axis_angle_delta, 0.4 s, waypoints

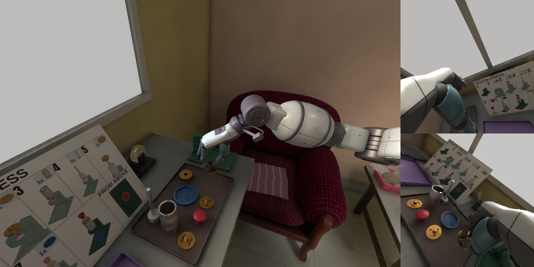R 509 -534 111, 7 0 -100, 99 8 7, 2, tips 22 48 152, 33 70 154, 8 70 153. L 761 -53 503, 0 0 -100, -100 0 0, 119, tips 22 14 152, 30 -130 154, 6 -130 154. Camera 473 1 584, 12 -84 -53, -99 -14 -1

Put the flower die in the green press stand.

right position: 1.2 -13.0 6.4; rotation: 0.03 0.01 -1.00 14.0; gripper: 0.0; thumb: 0.0 0.5 -0.1; index: -0.1 -0.3 -0.1; middle: 0.1 -0.3 -0.1
left position: 0.0 -0.1 0.0
